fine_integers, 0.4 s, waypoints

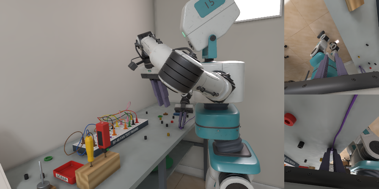R 237 -313 867, 10 70 -71, -99 14 0, 11. L 256 215 1149, -18 -24 -95, 81 -59 0, 24. Base. Camera 115 989 1324, 28 -94 -17, -96 -28 -6
23733,-31292,86697,-16209,18597,6705,1121,25572,21479,114922,26505,13531,-4057,2390,0,0,0

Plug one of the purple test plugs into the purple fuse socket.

23882,-30718,87599,-16242,18593,6672,0,25610,21473,114903,26507,13532,-4061,2390,0,0,-2
